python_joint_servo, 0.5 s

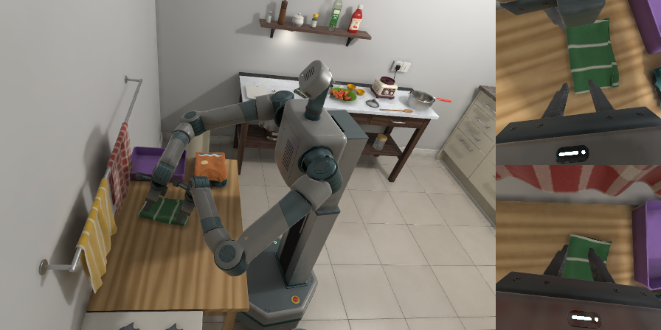R joints 70 14 -85 83 51 -94 -93, 695 -71 86, 27 -23 -94, -35 -93 13, 50. L joints 59 25 -80 112 49 -81 62, 556 -1 76, 25 -25 -94, -38 -92 14, 50. Torso joints 786. Base. Camera 639 980 1238, -26 -72 -65, -96 23 13
right.servo_j([1.219, 0.250, -1.489, 1.451, 0.888, -1.640, -1.616])
right.gripper.move(0.050)
left.servo_j([1.023, 0.436, -1.392, 1.956, 0.860, -1.408, 1.081])
left.gripper.move(0.050)
torso.move(0.786)
base.move(0.000, 0.000, 0.000)

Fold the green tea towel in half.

right.servo_j([1.169, 0.196, -1.516, 1.291, 0.837, -1.552, -1.637])
left.servo_j([0.971, 0.406, -1.413, 1.863, 0.794, -1.333, 1.049])
